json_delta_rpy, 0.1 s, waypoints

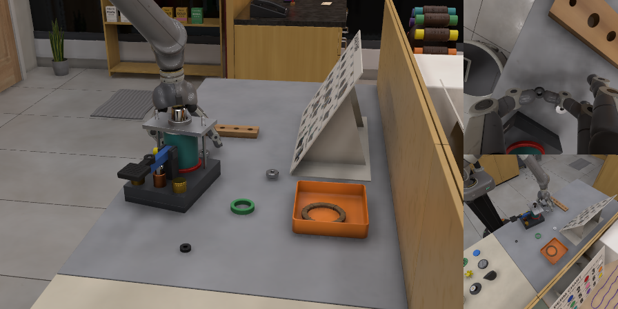R 493 432 27, 4 2 -100, 91 42 5, 13, tips 0 -21 158, 30 96 176, 0 15 160, -30 96 176. Base. Camera 812 -893 625, -12 90 -42, 99 13 -2

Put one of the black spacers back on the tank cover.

{"arm": {"position": {"x": 1.1, "y": -10.1, "z": 40.1}, "rotation": {"roll": -0.1, "pitch": 0.0, "yaw": 7.9}, "grip": 0.00, "thumb": {"thumb_x": 0.0, "thumb_y": 3.9, "thumb_z": -2.0}, "index": {"index_x": 0.0, "index_y": -1.7, "index_z": 0.8}, "middle": {"middle_x": 0.0, "middle_y": -7.2, "middle_z": -3.4}, "ring": {"ring_x": 0.0, "ring_y": -0.3, "ring_z": 0.2}}, "base": {"forward": 0.1, "left": 0.0, "turn_left": 0.0}}
